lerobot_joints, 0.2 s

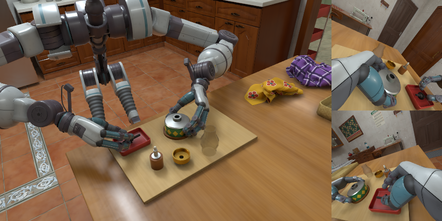R joints 121 64 -101 126 -131 17 -81, 657 -48 879, -8 82 -57, 99 13 4, 22, tips 21 37 153, 34 79 156, 9 80 155. L joints 55 67 -32 131 46 -30 94, 658 149 866, 17 -87 -47, -98 -19 -1, 84, tips 22 -7 153, 30 -111 155, 6 -111 155. Torso joints 294. Base. Camera 1278 -120 1388, -77 28 -57, 38 92 -7
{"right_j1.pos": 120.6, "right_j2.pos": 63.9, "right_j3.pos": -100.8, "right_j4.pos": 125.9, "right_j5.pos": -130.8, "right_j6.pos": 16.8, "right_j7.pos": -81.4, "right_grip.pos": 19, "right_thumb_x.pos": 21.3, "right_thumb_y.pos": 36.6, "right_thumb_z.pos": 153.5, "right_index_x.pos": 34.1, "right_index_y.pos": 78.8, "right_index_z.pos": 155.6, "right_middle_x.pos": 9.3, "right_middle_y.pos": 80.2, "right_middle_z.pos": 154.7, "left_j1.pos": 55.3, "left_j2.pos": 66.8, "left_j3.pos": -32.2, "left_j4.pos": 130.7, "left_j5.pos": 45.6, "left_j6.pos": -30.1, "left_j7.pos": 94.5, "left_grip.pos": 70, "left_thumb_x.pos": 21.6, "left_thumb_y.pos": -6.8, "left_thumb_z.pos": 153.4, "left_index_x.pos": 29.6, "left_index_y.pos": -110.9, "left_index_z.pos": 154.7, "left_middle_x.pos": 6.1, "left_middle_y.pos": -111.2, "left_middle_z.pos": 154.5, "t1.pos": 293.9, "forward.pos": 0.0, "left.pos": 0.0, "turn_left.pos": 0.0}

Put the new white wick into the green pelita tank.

{"right_j1.pos": 120.7, "right_j2.pos": 63.9, "right_j3.pos": -100.9, "right_j4.pos": 125.9, "right_j5.pos": -130.7, "right_j6.pos": 16.8, "right_j7.pos": -81.4, "right_grip.pos": 29, "right_thumb_x.pos": 21.3, "right_thumb_y.pos": 30.7, "right_thumb_z.pos": 153.5, "right_index_x.pos": 34.0, "right_index_y.pos": 85.9, "right_index_z.pos": 154.9, "right_middle_x.pos": 9.0, "right_middle_y.pos": 86.0, "right_middle_z.pos": 154.9, "left_j1.pos": 55.2, "left_j2.pos": 66.8, "left_j3.pos": -32.3, "left_j4.pos": 130.6, "left_j5.pos": 45.5, "left_j6.pos": -29.9, "left_j7.pos": 94.4, "left_grip.pos": 58, "left_thumb_x.pos": 19.1, "left_thumb_y.pos": -23.9, "left_thumb_z.pos": 153.1, "left_index_x.pos": 29.2, "left_index_y.pos": -99.9, "left_index_z.pos": 154.9, "left_middle_x.pos": 5.9, "left_middle_y.pos": -104.0, "left_middle_z.pos": 153.5, "t1.pos": 293.9, "forward.pos": 0.0, "left.pos": -0.1, "turn_left.pos": 0.0}
